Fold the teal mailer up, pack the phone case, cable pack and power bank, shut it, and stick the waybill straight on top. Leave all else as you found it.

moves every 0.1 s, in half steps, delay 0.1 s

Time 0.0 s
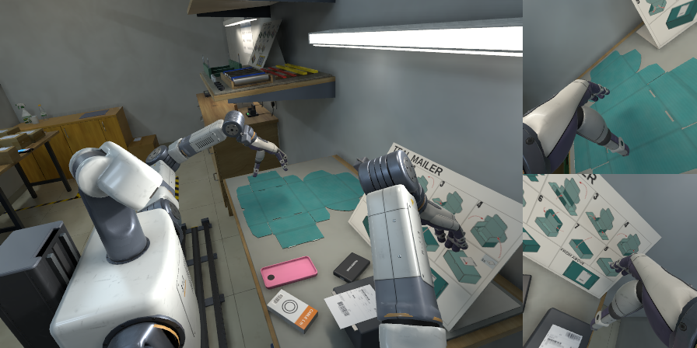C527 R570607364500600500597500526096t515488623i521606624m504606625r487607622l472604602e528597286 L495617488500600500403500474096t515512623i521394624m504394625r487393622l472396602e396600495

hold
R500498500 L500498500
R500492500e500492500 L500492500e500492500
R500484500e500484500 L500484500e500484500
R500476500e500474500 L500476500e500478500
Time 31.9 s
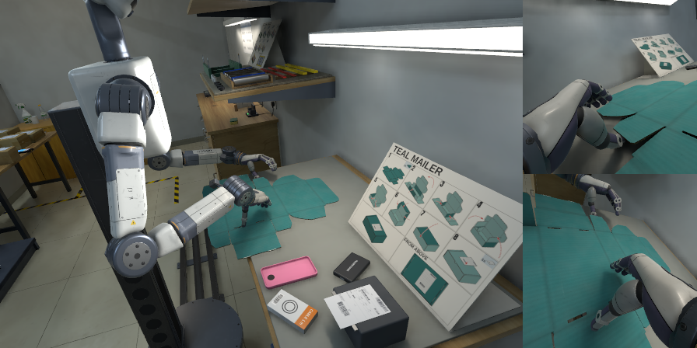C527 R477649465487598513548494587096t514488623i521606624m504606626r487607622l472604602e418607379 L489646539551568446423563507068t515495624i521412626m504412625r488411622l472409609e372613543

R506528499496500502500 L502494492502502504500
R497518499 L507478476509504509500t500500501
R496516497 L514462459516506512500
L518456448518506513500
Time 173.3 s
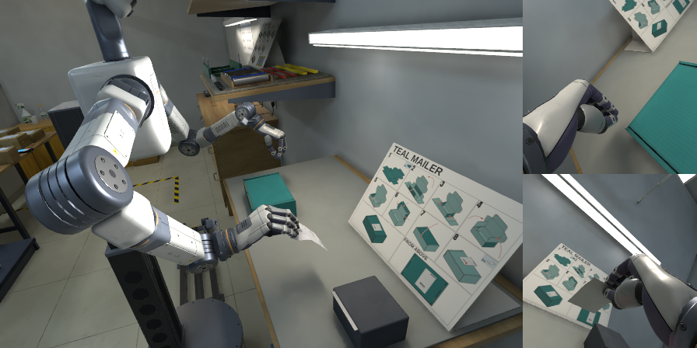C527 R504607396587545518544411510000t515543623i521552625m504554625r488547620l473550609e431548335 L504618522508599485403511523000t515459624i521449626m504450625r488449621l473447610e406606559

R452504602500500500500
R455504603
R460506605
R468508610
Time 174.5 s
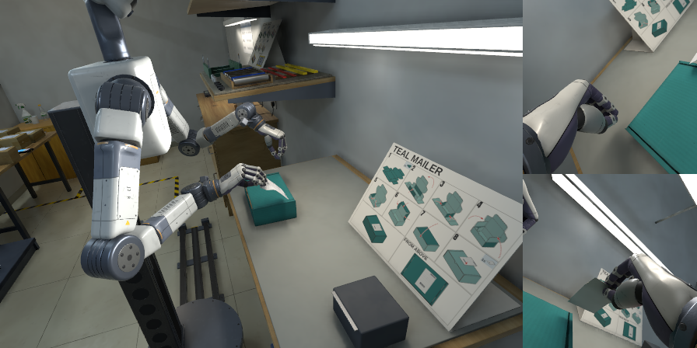C527 R488610464587546517545411509000t515543623i521552625m504554625r488547620l473550609e408606378 L504618522508599485403511523000t515459624i521449626m504450625r488449621l473447610e406606559

R496506595
R496506577
R496504548
R499502519
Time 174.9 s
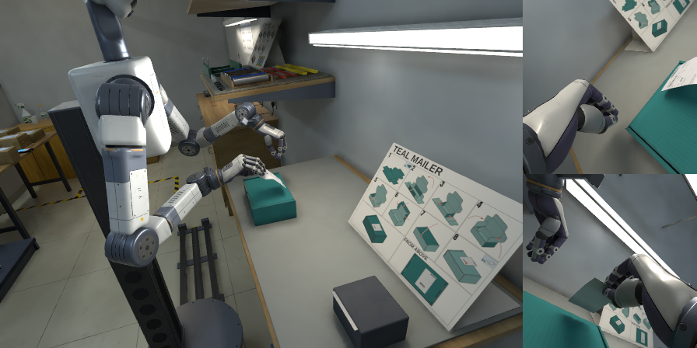C527 R487612483587546517545411509000t515543623i521553625m504554625r488547620l473550609e407612394 L504618522508599485403511523000t515459624i521449626m504450625r488449621l473447610e406606559

hold
R501500497
Re509500495
hold
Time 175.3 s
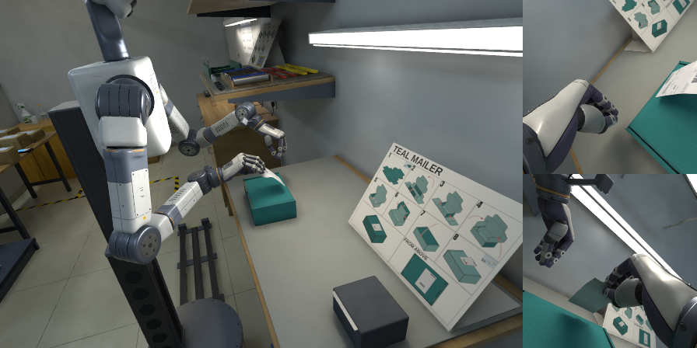C527 R487612484587546517545411509000t515543624i521553625m504554625r488547620l473550609e408612394 L504617522508599485403511523000t515459624i521449626m504450625r488449621l473447610e406606559

R501504502502500499500
R499518503504504500500
R497530504504508500500 L498502492
R494536501504506498500 L491508471501500506500
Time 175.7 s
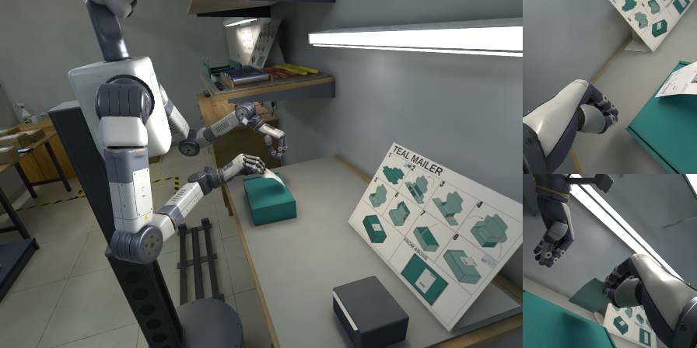C527 R487614484588545516545411506000t515543624i521553625m504554625r488547620l473550609e408613395 L504618522508599485403511523000t515459624i521449626m504450625r488449621l473447610e406607559

R488536499502502495500 L483514446502502512500
R484534495502500492500 L478520428503502514500
R481532494503500489500 L476522420504502516500
R479532495502500487500 L479520430505502513500
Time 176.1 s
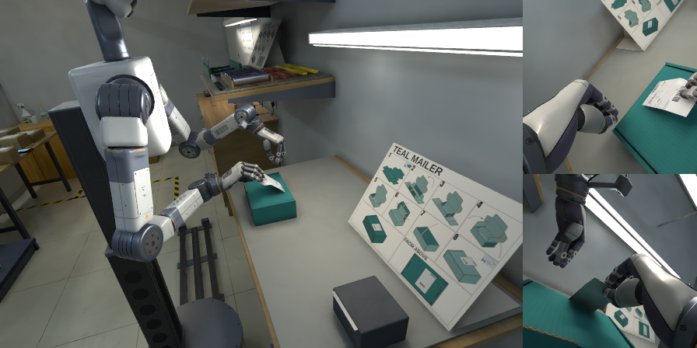C527 R484621484590541516541409504000t515543624i521553625m504554625r488547620l473550609e408613396 L500621510499599487403502524000t515459624i521449626m504450625r488449621l473447610e409609551

R482534496501500488500 L484514449503500510500e516500483
R486534499501500488500 L491508475501500506500e511496499
R488530499502500490500
R493518499502500495500
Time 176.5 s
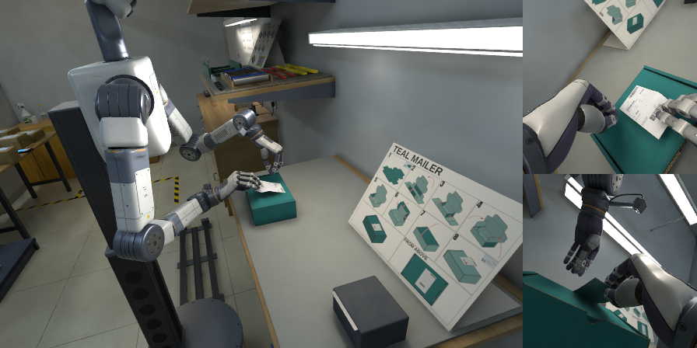C527 R481628483593532516532405503000t515543624i521553625m504554625r488547620l473550609e409613397 L497624501493599489403496524000t515459624i521449626m504450625r488449621l473447610e411608549

hold
R500500500t503515494m500494497
hold
L501500493
